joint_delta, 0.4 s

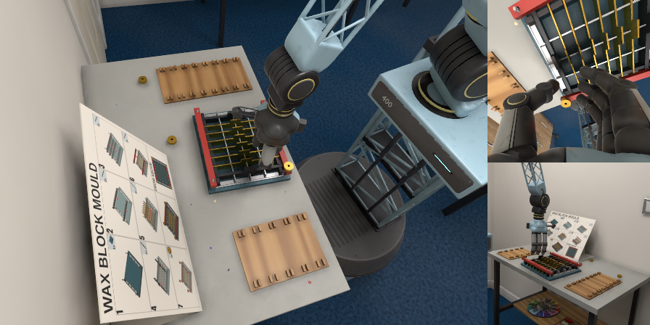R joints 18 24 6 135 -7 22 123, 499 -97 898, 0 0 -100, -62 -78 0, 34, tips 0 -30 176, 30 27 178, 0 28 178, -30 27 178. Torso joints 505. Camera 836 243 1610, -32 -40 -86, -88 46 11

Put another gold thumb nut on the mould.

R621556584397423560218501t500500500i500500500m500500500r500499500
